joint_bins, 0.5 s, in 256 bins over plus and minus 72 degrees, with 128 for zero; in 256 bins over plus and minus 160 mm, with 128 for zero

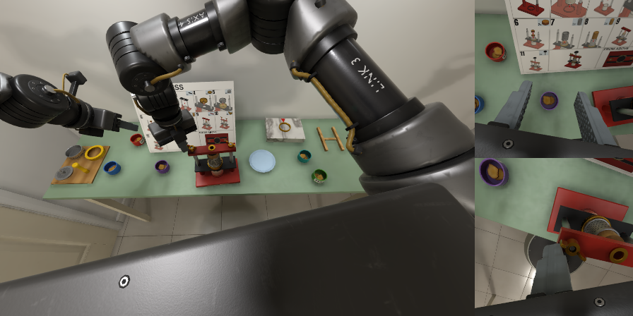R joints 111 -14 -106 88 -69 21 -10, 444 92 226, -1 0 -100, 38 -93 0, 0. L joints 120 50 -116 128 -56 -12 -39, 528 256 278, 48 -22 -85, -42 -91 0, 53. Torso joints 767. Base. Camera 116 -14 647, 51 -11 -85, -21 -98 0

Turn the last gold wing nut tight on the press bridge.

128 137 126 133 128 127 123 0 128 128 128 129 128 128 128 123 128 128 128 128
